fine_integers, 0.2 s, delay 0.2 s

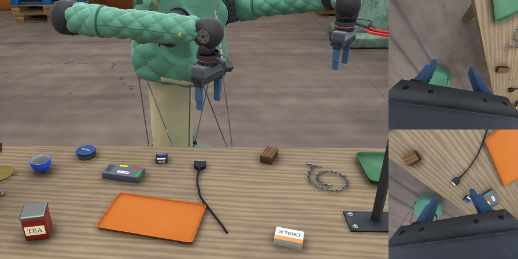R 618 -656 1002, -1 0 -100, -2 -100 0, 76. L 823 -141 1017, 1 0 -100, -2 -100 0, 76. Camera 1307 -1578 1506, -56 69 -46, 78 62 -3
61833,-65645,100236,-31406,279,135,7568,82304,-14071,101725,31409,-286,112,7568

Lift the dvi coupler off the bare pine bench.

56408,-68287,97778,-30990,3542,1726,6629,79701,-19390,100057,31127,-3319,1346,6629
